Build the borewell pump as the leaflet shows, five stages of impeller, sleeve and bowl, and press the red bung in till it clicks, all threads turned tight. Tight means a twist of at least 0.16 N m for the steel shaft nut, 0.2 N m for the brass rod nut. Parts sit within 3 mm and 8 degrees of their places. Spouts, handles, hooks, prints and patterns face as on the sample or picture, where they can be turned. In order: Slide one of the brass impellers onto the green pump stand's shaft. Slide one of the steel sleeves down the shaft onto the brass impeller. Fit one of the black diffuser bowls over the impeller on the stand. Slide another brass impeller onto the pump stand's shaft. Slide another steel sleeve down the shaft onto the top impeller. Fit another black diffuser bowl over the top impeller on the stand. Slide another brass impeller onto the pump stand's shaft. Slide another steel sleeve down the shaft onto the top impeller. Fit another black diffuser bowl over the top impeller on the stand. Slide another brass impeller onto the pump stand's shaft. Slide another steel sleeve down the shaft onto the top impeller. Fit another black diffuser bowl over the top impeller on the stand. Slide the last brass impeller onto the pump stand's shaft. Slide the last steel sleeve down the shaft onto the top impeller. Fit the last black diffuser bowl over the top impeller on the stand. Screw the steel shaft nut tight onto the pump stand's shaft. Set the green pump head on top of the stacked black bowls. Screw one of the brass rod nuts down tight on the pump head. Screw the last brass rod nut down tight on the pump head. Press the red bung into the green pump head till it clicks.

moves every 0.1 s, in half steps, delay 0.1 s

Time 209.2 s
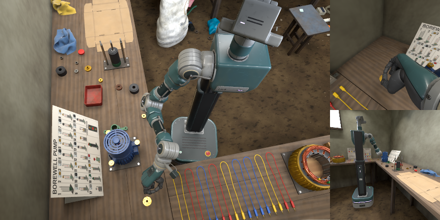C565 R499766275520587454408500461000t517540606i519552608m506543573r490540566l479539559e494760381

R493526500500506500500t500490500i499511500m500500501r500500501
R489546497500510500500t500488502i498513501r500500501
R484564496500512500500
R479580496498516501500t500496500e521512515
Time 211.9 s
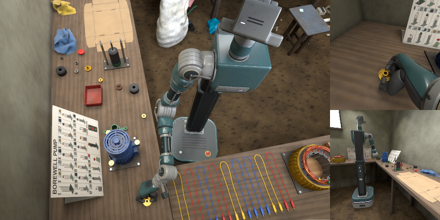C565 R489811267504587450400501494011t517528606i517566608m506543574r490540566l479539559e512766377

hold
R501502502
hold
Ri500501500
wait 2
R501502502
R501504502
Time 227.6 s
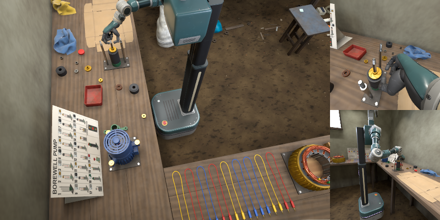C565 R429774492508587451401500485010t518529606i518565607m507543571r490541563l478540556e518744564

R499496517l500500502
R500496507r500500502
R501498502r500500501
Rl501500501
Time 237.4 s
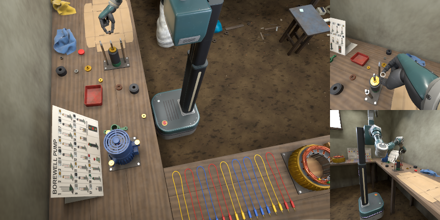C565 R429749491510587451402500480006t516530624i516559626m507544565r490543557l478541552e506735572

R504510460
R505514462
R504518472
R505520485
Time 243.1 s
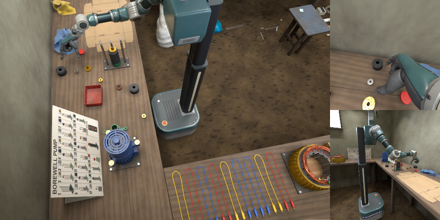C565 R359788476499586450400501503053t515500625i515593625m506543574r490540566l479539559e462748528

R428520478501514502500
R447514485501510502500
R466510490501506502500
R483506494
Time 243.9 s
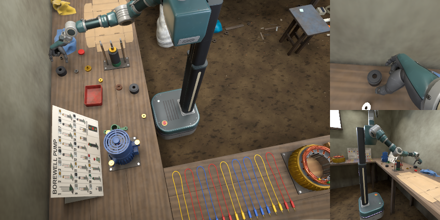C565 R345792473495587450400500510053t515500625i515593625m506543574r490540566l479539559e452742516

hold
R503502493
R503508489
R502516480
R502522476
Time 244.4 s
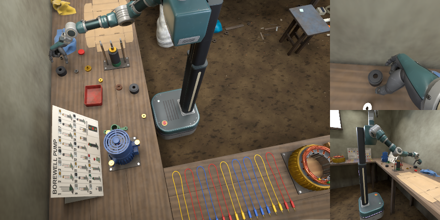C565 R345794471495587450400500510053t515500625i515593625m506543574r490540566l479539559e452742514

R502526468
R502528468
R502528476
R502526485
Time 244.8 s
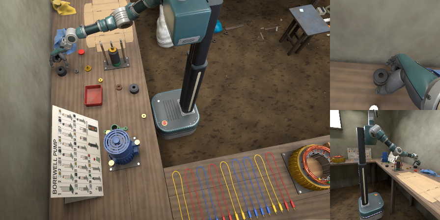C565 R345801465495587450400500510053t515500625i515593625m506543574r490540566l479539559e450741508

R503520493500502500500
R503514498
R504510500
R503506498
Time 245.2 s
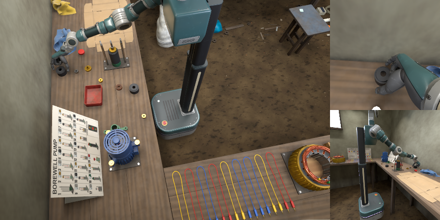C565 R344805464495587450401500510053t515500625i515593625m506543574r490540566l479539559e449740505

hold
hold
hold
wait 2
R506496499
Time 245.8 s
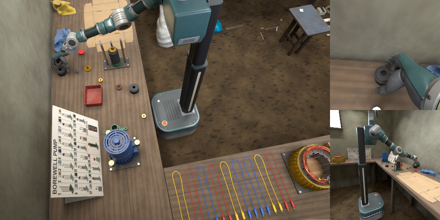C565 R344805464495587450401500510053t515500625i515593625m506543574r490540566l479539559e449740504

hold
R507496500
hold
hold
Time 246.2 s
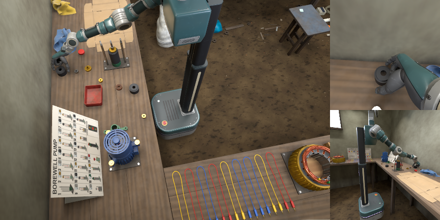C565 R345805464495587450401500510053t515500625i515593625m506543574r490540566l479539559e449741505

R503496498i500498500
R502496499t500503500i500495500
hold
Ri500495500
Rt500502500i500495500
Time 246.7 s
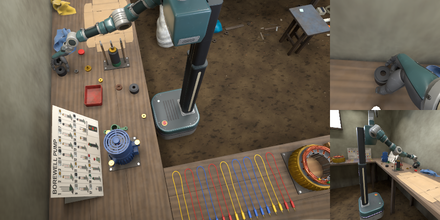C565 R344805464495587450401500510048t515503625i515588625m506543574r490540566l479539559e449740505

Rt500502500i500495500
Rt500502500i500495500
Rt500502500i500495500
Rt500502500i500495500
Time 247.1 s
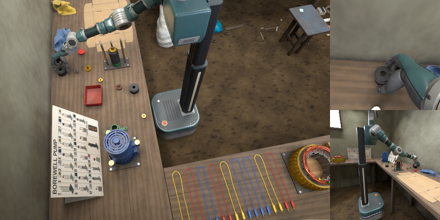C565 R344805464495587450401500510043t515505625i515582625m506543574r490540566l479539559e449740505

Rt500502500i500495500
Rt500502500i500495500
Rt500502500i500495500
Rt501503500
Rt501511500i501489499m500500497r500500498l500500498
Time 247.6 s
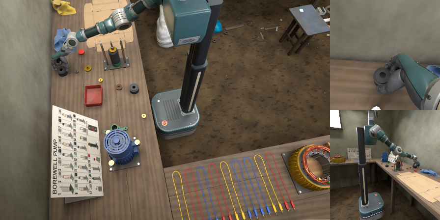C565 R344805464495587450401500510039t515506625i515577626m506543574r490540566l479539559e449740505

Rt501519499i502482497r500500497
Rt501520498i502481496m500500497l501500497
Rt501523497i502479495m500500497r500500497
Rm500500497r500500497l501501498
Rt501522498m500500497l500500498
Rm500500497r500500497l500500498
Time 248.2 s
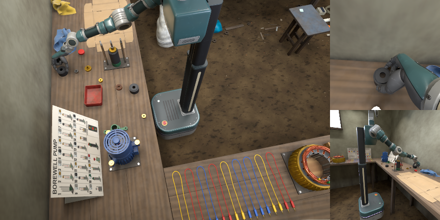C565 R344805464495587450401500510037t515507624i514576625m506543569r491540561l479540555e449740505

R504494500
R504488500m500500497r500500497l500501498
R507478500
R513466502500498500500m500500497r499501498l500501498
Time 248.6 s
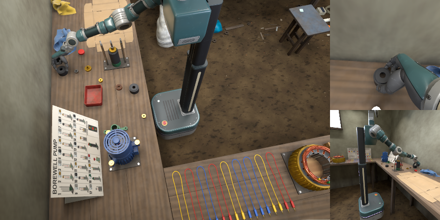C565 R345803464495587450401500510037t515507624i514576625m506543565r491540558l479540553e450741506

R525454506500496500500
R537444511500494500500
R555438518500490500500m500502499r500501499l500501499
R568436524500488500500
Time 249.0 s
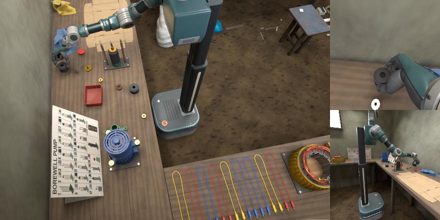C565 R351792467497587450400500506037t515507624i514576625m506544563r490541557l478541552e457747516

R581440530500486500500e549518582
R586442535499484498500r500502499
R589446540499484498500
R589448542497484499500
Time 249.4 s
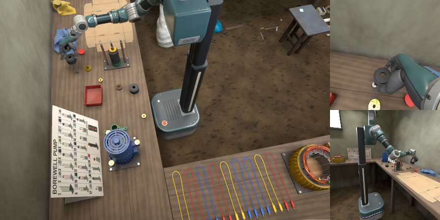C565 R368781474502587451400500497038t515507624i514576625m506545563r490543556l478542551e468750534

R588448545498484501500
R587448548500486500500
R588448550499486498500
R585448549499488498500
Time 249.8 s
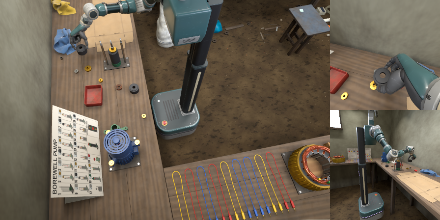C565 R386770484506587451401499487038t515507624i514576625m506545563r490543556l478542551e479747550

R584446547499490498500
R587444543499492498500
R590442537499494498500
R590442530500494500500
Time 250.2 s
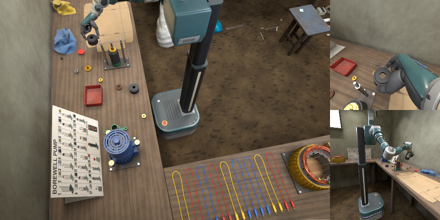C565 R404759494509587451402500482038t515507624i514576625m506545563r490543556l478542551e492739565

R590442521t500522498
R586446516
R575452508
R562462502
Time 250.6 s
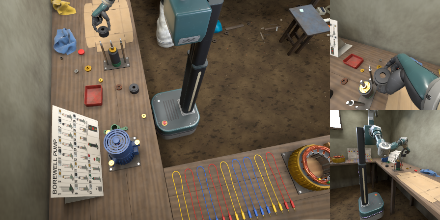C565 R422748497509587451402499480038t514507624i514576625m506545563r490543556l478542551e504733573

R541472499
R527484498
R512492497
R506496499
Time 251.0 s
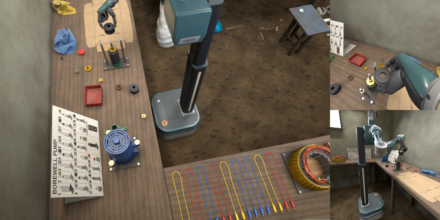C565 R428744497509587451402499480038t514507624i514576625m506545563r490543556l478542551e509732574

hold
hold
R501500497
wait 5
R501500497
hold
R501500497
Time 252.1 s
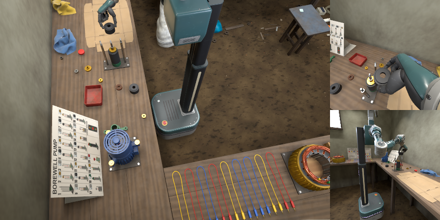C565 R428745497510587451402500480038t514507624i514576625m506545563r490543556l478542551e508732574

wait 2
R503500489
R504502479
R504502465
R505504455
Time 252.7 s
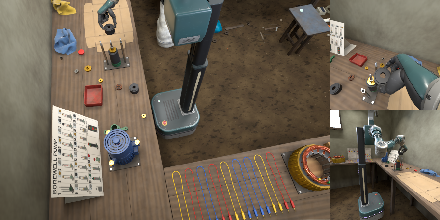C565 R428745495510587451402500480038t514507624i514576625m506545563r490543556l478542551e506733574

R506506448
R506508448
R505512457
R504514472
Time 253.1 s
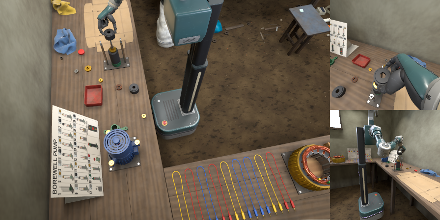C565 R429747485510587451402500480038t514507624i514576625m506545563r490543556l478542551e500735571

R503518486
R501522495t502522498
R503528498
R503534498
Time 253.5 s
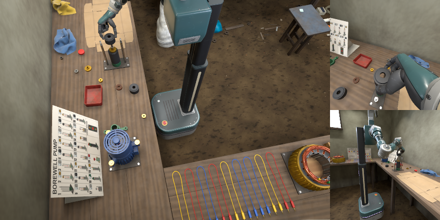C565 R429751482510587451402500480038t514507624i514576625m506545563r490543556l478542551e501738569

R503544498
R502554499
R503556498
R502552499
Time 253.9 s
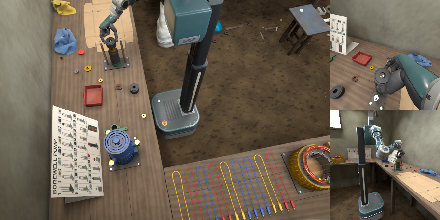C565 R429761482510587451402500480038t514507624i514576625m506545563r490543556l478542551e506741567

R501542497
R496530498
R499516494500500500500
R505508492
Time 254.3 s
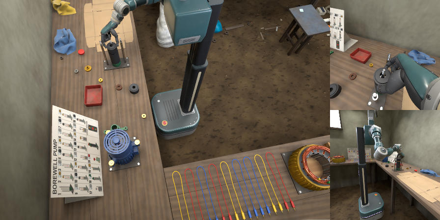C565 R428769482510587451402500480038t514507624i514576625m506545563r490543556l478542551e508743566

R510504494
R512504497
R509504504
R505504509
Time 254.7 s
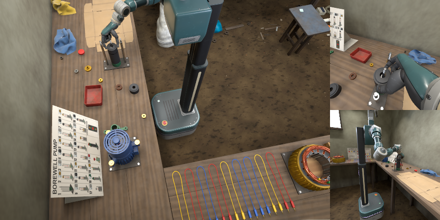C565 R429769482510587451402500480038t515508624i514576625m506545563r490543556l478542551e509743566

R499504505
R495504503
R493504497
R497500490
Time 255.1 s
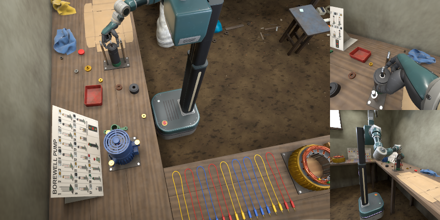C565 R429770483510587451402500480038t515508624i514576625m506545563r490543556l478542551e509742566

R500500488
R505500490
R508500493
R508500498
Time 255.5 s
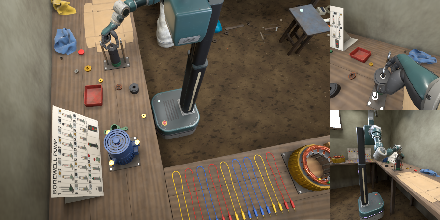C565 R429770482510587451402500480038t513507624i514575625m506545563r490543556l478542551e509743565

R507500503
R505500504
R499500503
R496502500
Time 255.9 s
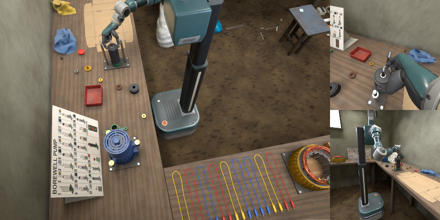C565 R429771483510587451402500480038t514507624i514575625m506545563r490543556l478542551e510742566

R496502498
R499502494
R503504493
R505506497
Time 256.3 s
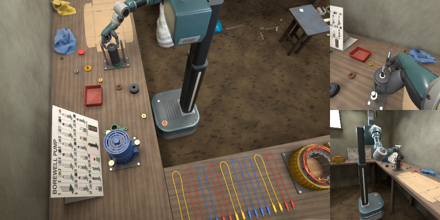C565 R428771482510587451402500480038t514507624i514575625m506545563r490543556l478542551e509743566

R505506497
R503506498
hold
hold
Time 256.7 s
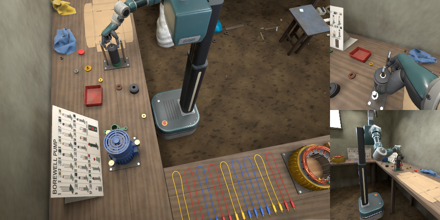C565 R429771482510587451402500480039t515507624i514576625m506545563r490543556l478542551e509743566

Rt500512500i501490499
Rt499500500i500499500
Rt500499500i500501500
Rt500498500i500501500
Rt500498500i500502500
Rt500498500i500502500
Rt500497500i500509500m500499504r500499504l500498502
